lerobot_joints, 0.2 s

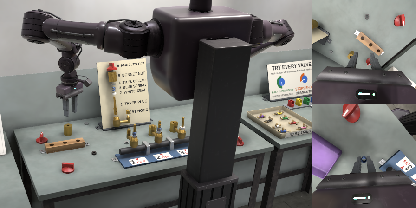R joints 74 66 -122 120 -50 -27 92, 285 -265 52, 0 0 -100, -70 72 0, 16. L joints 99 61 -122 103 -65 -1 -16, 441 326 155, 0 0 -100, -55 83 0, 37. Torso joints 847. Base. Camera -1121 741 896, 82 -42 -40, -43 -90 6
{"right_j1.pos": 74.1, "right_j2.pos": 65.8, "right_j3.pos": -121.8, "right_j4.pos": 119.8, "right_j5.pos": -50.1, "right_j6.pos": -27.4, "right_j7.pos": 91.8, "right_grip.pos": 15, "left_j1.pos": 98.5, "left_j2.pos": 61.3, "left_j3.pos": -122.1, "left_j4.pos": 102.6, "left_j5.pos": -64.8, "left_j6.pos": -1.3, "left_j7.pos": -16.5, "left_grip.pos": 33, "t1.pos": 847.3, "forward.pos": 0.0, "left.pos": 0.0, "turn_left.pos": 0.0}

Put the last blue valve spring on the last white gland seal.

{"right_j1.pos": 78.2, "right_j2.pos": 61.0, "right_j3.pos": -119.1, "right_j4.pos": 125.1, "right_j5.pos": -58.9, "right_j6.pos": -26.7, "right_j7.pos": 103.9, "right_grip.pos": 11, "left_j1.pos": 98.6, "left_j2.pos": 61.3, "left_j3.pos": -122.1, "left_j4.pos": 102.6, "left_j5.pos": -64.8, "left_j6.pos": -1.3, "left_j7.pos": -16.5, "left_grip.pos": 33, "t1.pos": 846.5, "forward.pos": 0.2, "left.pos": 0.1, "turn_left.pos": 0.0}
